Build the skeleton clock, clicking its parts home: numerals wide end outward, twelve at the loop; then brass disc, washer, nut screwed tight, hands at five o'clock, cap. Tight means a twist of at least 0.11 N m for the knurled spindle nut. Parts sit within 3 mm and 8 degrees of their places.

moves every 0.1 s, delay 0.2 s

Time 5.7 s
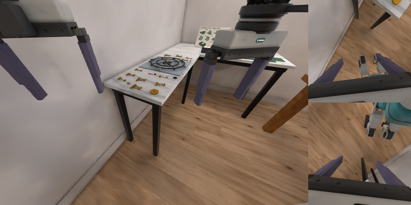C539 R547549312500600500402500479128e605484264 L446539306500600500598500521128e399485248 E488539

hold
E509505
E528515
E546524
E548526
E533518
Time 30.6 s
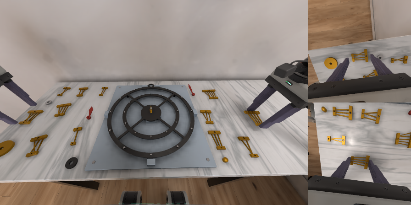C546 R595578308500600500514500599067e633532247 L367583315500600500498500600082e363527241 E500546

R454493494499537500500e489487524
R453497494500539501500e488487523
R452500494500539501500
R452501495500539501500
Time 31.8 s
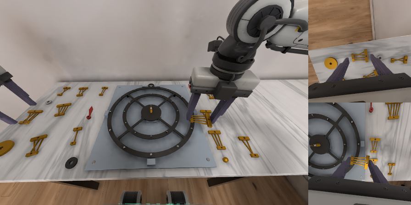C546 R533575301501600500596500471067e605513282 L367583315500600500498500600082e363527241 E500546

R487509498500512501500
R495505500500504500500
R499502500500501500500
hold
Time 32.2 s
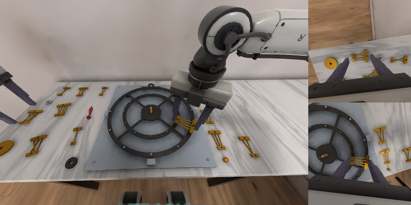C546 R525579300500600500588500452067e599512286 L367583315500600500498500600082e363527241 E500546

hold
R501501500 L500504501
R501503500 L501508501
R501505500500501500500 L501511500
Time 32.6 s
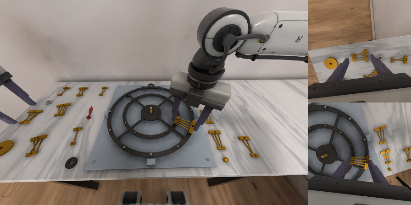C546 R526579300500600500588500452067e599512286 L367584315500600500498500600082e363527241 E500546

R500506500 L500513500
R500507500500500500500 L500511500
R500507500 L500508500
hold
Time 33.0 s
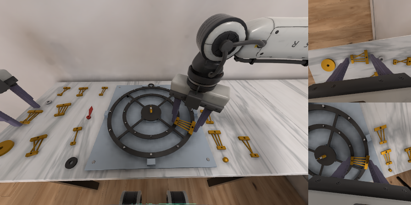C546 R526581300500600500587500451067e600514287 L368589315500600500498500600082e363528240 E500546

L500501500
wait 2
R500506500 L500500500500500500475
R500511500
R500514500
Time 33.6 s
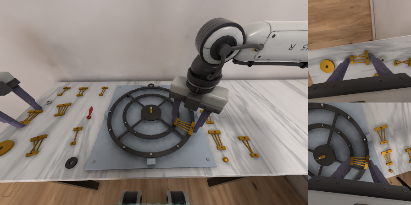C546 R526582300500600500587500451067e600514287 L368590315500600500498500600082e363529240 E500546

R500516500
R501516500
hold
hold
